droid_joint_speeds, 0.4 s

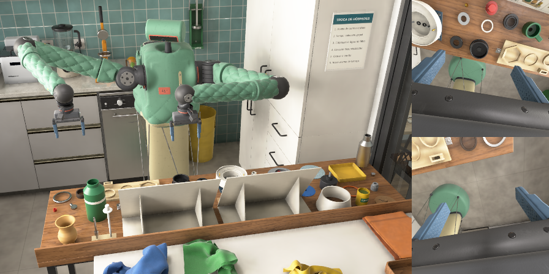R joints 19 113 -18 127 108 -79 28, 497 -550 1093, 0 0 -100, 0 -100 0, 110. L joints 99 27 -85 105 -80 96 -101, 696 -30 1125, 0 0 -100, 0 -100 0, 110. Torso joints 644. Base. Camera 2421 -343 2081, -85 20 -48, 23 97 1

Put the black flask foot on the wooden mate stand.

[0.02, 0.01, -0.02, 0.01, 0.00, 0.01, 0.00, 0.00, 0.00, 0.00, 0.00, 0.01, 0.00, 0.00, 0.01, 0.00, 0.000, 0.153, 0.008, 0.004]
